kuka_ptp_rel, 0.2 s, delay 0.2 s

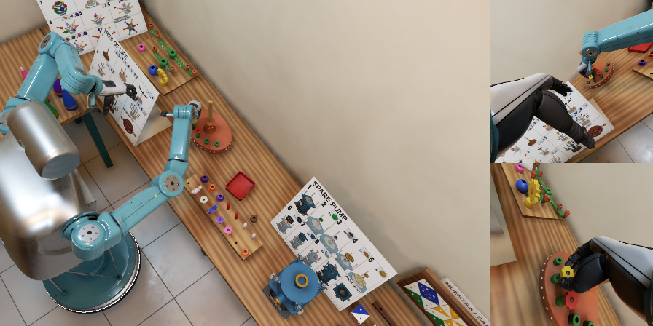R joints 87 -3 -65 51 50 -63 19, 674 64 103, 0 0 -100, 85 53 0, 24, tips 16 26 125, 22 64 126, 4 65 125. L joints 114 39 -59 132 83 -114 86, 421 142 321, 0 0 -100, -100 0 0, 96, tips 15 12 123, 21 -106 124, 4 -106 125. Torso joints 203. Base. Camera 172 -709 1532, 35 30 -89, 78 -61 10

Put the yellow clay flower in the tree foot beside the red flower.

R: PTP_REL {A1 -0.64, A2 0.14, A3 -0.16, A4 0.25, A5 -0.42, A6 0.42, A7 0.19}
R: GRIP(9.0)
